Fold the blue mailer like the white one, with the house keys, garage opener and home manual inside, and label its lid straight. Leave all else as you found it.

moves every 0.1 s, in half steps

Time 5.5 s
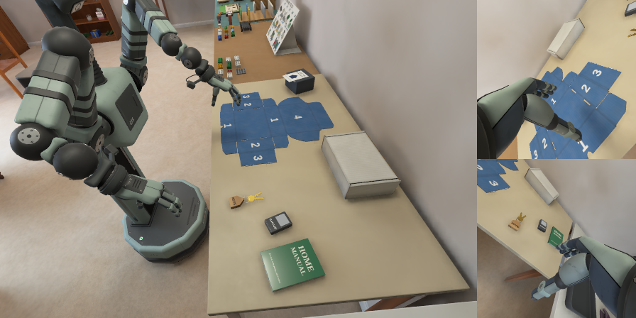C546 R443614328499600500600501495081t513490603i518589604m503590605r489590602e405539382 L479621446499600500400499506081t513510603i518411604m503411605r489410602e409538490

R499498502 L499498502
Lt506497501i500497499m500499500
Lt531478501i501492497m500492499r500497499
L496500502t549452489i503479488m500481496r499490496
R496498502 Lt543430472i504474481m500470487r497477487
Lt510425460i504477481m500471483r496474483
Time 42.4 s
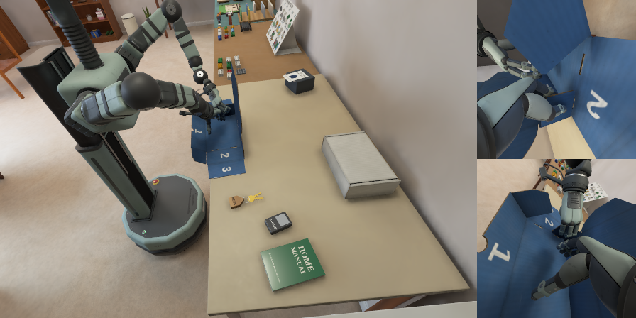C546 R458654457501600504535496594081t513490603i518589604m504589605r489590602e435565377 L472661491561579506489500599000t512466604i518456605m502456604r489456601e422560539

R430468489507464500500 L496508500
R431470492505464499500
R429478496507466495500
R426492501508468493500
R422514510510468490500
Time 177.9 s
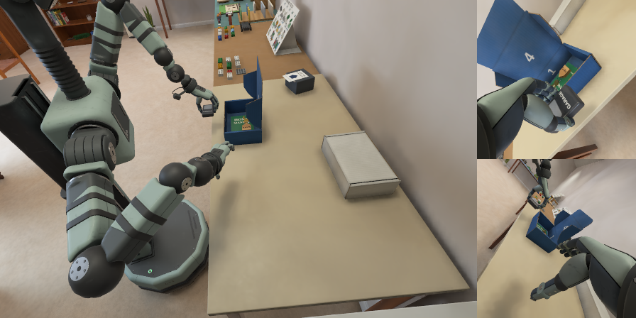C546 R476633379510594533526466590081t513489603i518589604m503589605r490590602e425607289 L455641466500600500400500496045t513491604i518434605m503434606r490433602e394534481

hold
hold
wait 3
Lt500473494r500503500
hold
L527500506
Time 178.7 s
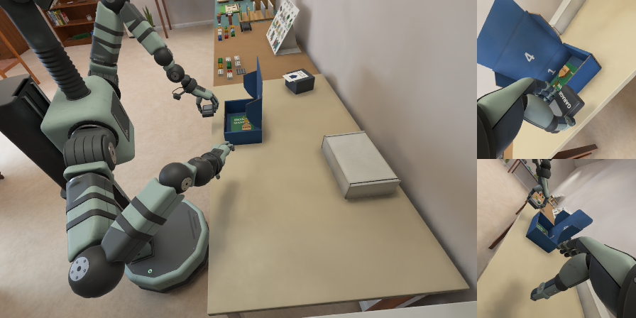C546 R476633379510594533526466590081t513489603i518589604m503589605r490590602e425607289 L456641466500600500400500496044t514491605i518434605m503434605r490434602e394534481

L564500514
L584500519
L590498520
L588502519
L584510519
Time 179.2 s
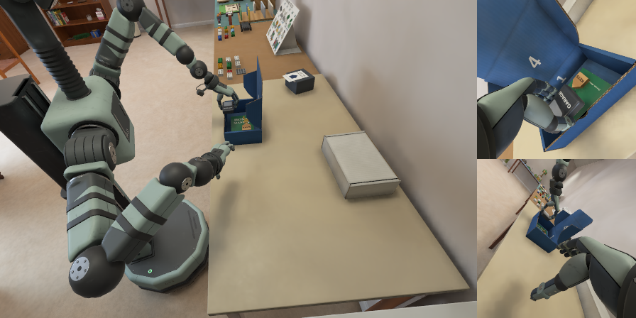C546 R476633379510594533526466590081t513489603i518589604m503589605r490590602e425607289 L480642471500600500400500497044t514491605i518434605m503434605r490434602e405541481

L557510512
L522504506
hold
hold
hold
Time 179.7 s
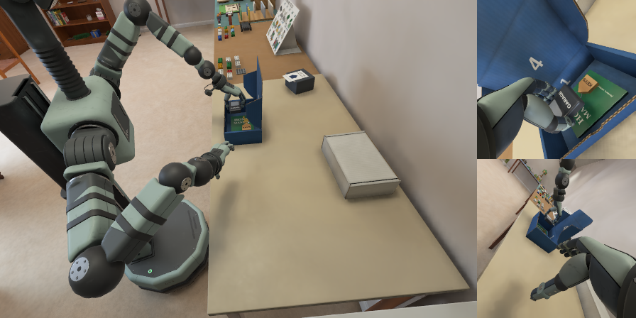C546 R476633379510594533526465590081t513489603i518589604m503589605r490590602e425607289 L485643472500600500400500497044t514491605i518434605m503434605r490434602e410545481

hold
hold
L498498499
hold
hold
Lt499473495r500504499
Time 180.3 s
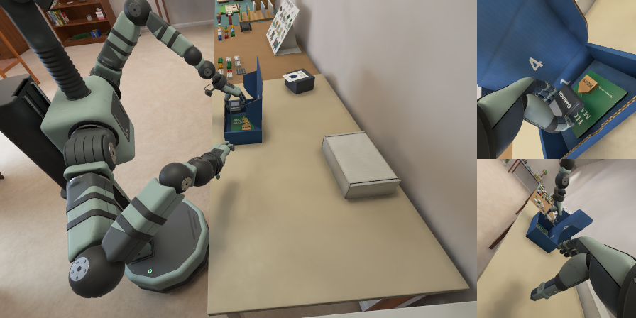C546 R476633379510594533526466590081t513489603i518589604m503589605r490590602e425607289 L485643472500600500400500497044t514491605i518434605m503434605r490434602e410545481

hold
hold
hold
hold
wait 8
Lt501472494i499514498m501509498
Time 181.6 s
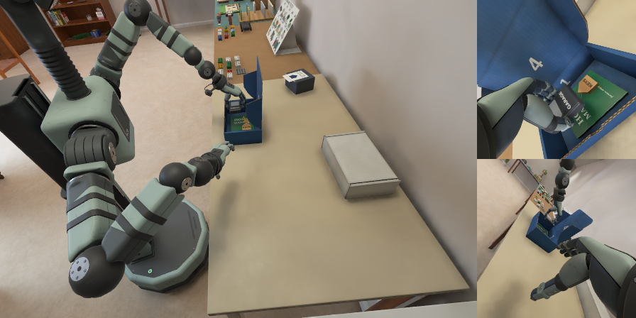C546 R476633379510594533526466590081t513489603i518589604m503589605r490590602e425607289 L485643472500600500400500497045t512491605i518434605m503434605r489434602e410545481

hold
hold
L497504501
L499532502
L499562502
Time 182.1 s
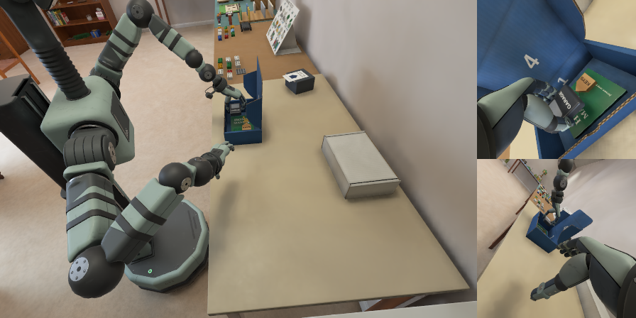C546 R476633379510594533526465590081t513489603i518589604m503589605r490590602e425607289 L485648472500600500400500497045t513491605i518434605m504434605r489434602e412547481

L501570503
L499562502
L497546501
L496530500
L497514501
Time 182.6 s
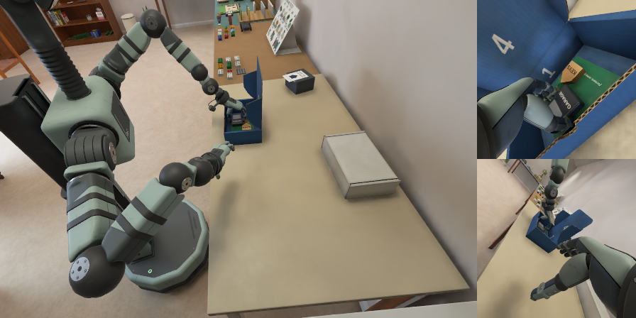C546 R476633379510594533526466590081t513489603i518589604m503589605r490590602e425607289 L485662472500600500400500497045t513491605i518434605m504434605r489434602e419556482

hold
hold
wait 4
Lt502473495
hold
hold
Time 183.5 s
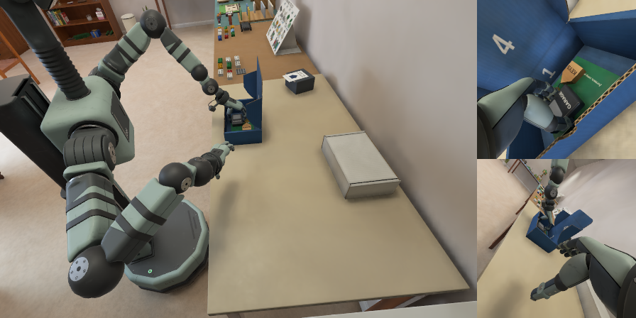C546 R476633379510594533526466590081t513489603i518589604m503589605r490590602e425607289 L485662472501600500400501497045t513491605i518434605m504434605r489434602e419556482

hold
hold
hold
hold
hold
hold
hold
hold
hold
hold
hold
Lt501472494m500509498
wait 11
Lt500480497i500510498m500506498r500502500
Lt500494500i500503500m500502500r500501500
Lt500501500i500499500m500499500r500499500
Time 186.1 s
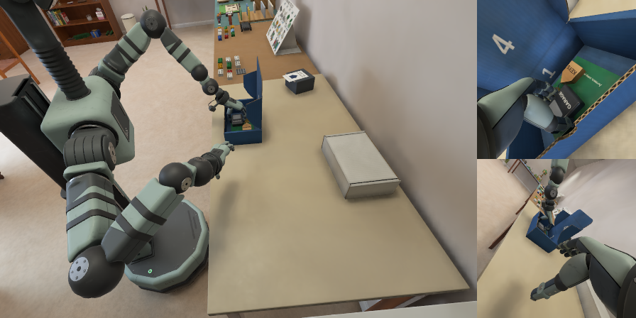C546 R476633379510594533526466590081t513489603i518589604m503589605r490590602e425607289 L485662472501600500400501497046t513492605i518434605m503434605r489434602e419556482

hold
Li500499500m500499500r500499500
Lt500499500i500498500m500499500r500498500
Lt500502500i500495500m500496500r500496500
Lt500505500i500491500m500493500r500493500
Lt500507500i500487500m500491500r500492500
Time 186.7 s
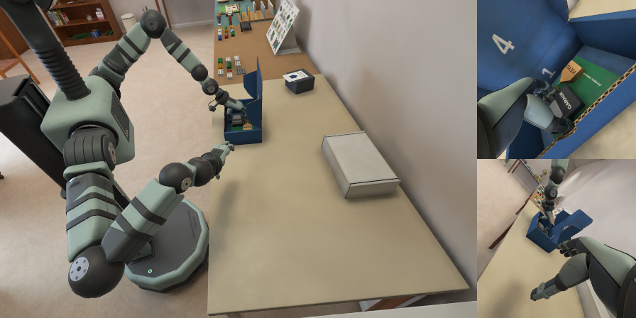C546 R476633379510594533526466590081t513489603i518589604m503589605r490590602e425607289 L485662472501600500400501497056t513497605i518429605m503428605r489428602e419556482

Lt500504500i500488500m500494500r500494500
Lt500501500i500491500
Lt500499500
Li500499500r500499500
Lt500499500i500501500
L497498501i500503500
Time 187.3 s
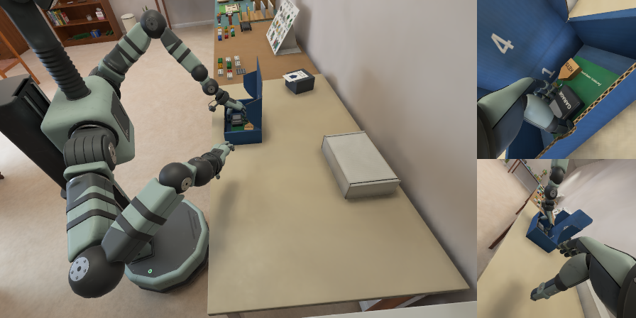C546 R476633379510594533526466590081t513489603i518589604m503589605r490590602e425607289 L485662472500600500400500497066t513499605i518418605m503423605r489423602e419556482

L497484501i500504500
L500466500i500504500
L504442500i500503500
L504426500498500499500
L498424496499502495500
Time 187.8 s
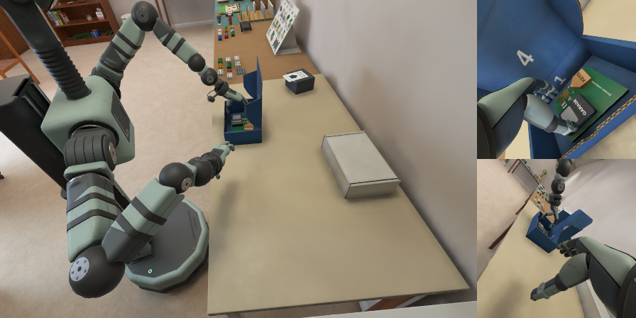C546 R476633379510594533526466590081t513489603i518589604m503589605r490590602e425607289 L486649472501600500400501497063t513499605i518423605m503423605r489423602e414549481

L490432490500506488500
L491448483501512482500
L497462482500514479500
L500480488
hold
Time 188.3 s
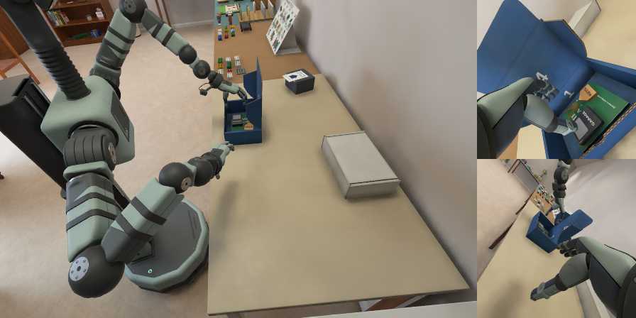C546 R476633379510594533526466590081t513489603i518589604m503589605r490590602e425607289 L486638468513599499401513505063t513499605i518423605m503423605r489423602e407542482

L497500501498500499500
hold
hold
hold
L499498502
hold
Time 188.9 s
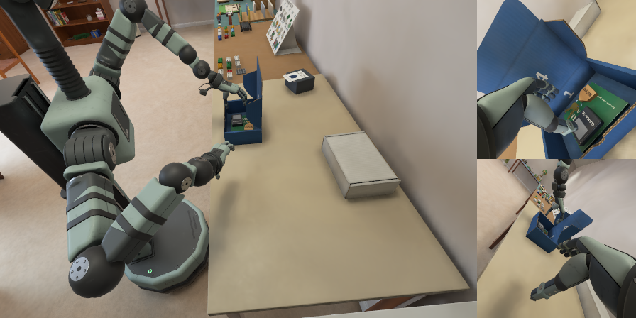C546 R476633379510594533526466590081t513489603i518589604m503589605r490590602e425607289 L486638468514599499401514505063t513499605i518423605m503423605r489423602e407543482

R497490501e500488500 L497490501e502496504
R497474501e500472500 L497476501e502480504
R497460501e502458501 L497460501e502464501
R496450500e503452499 L497450501e498456499
R496450500e503450499 L497448501e498456499
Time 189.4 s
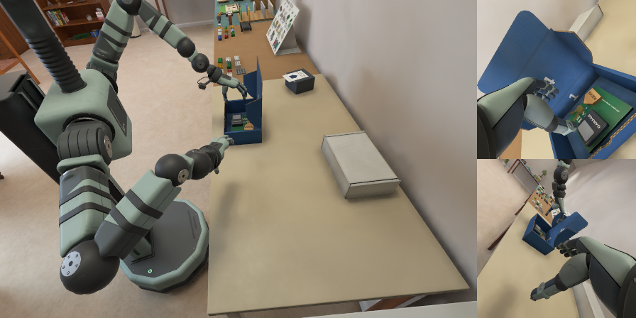C546 R476625379510594533526466590081t513489603i518589604m503589605r490590602e425599289 L486630468514599499401514505063t513499605i518423605m503423605r489423602e406535483

R497454501e503452499 L497454501e500458500
R497456501e502454501 L497458501e503460499
R497462501e500458500 L497462501e504462500
R497474501e500466500 L497474501e509470501
R497488501 L497490501e509488501
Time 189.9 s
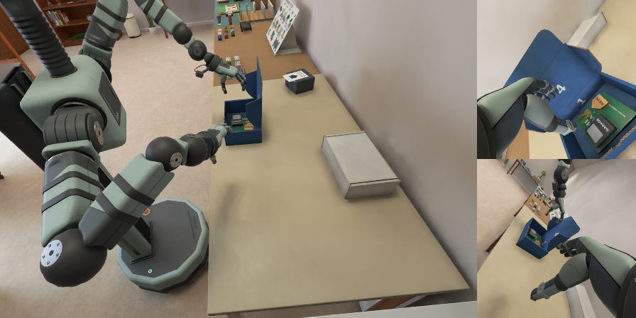C546 R476614379510594533526466590081t513489603i518589604m503589605r490590602e425588289 L486620468514599499401514505063t513499605i518423605m503423605r489423602e406524483

Le504500500
hold
hold
hold
hold
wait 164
